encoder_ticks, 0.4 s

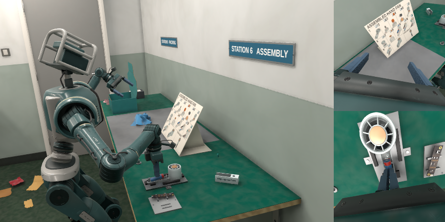R joints 37 60 -47 123 -114 97 51, 361 -269 49, 2 -1 -100, 1 -100 1, 4. L joints -17 58 65 123 101 -90 135, 348 422 315, 71 -40 -57, -68 -61 -41, 110. Torso joints 373. Base. Camera 122 -1462 694, 24 93 -28, 96 -27 -7
2466,2735,1515,3448,755,3156,2626,4,1851,2702,2787,3446,3193,1029,3583,110,373,0,0,2048

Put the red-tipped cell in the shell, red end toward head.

2459,2730,1507,3433,752,3148,2618,7,1852,2709,2784,3445,3194,1031,3587,110,372,0,0,2048
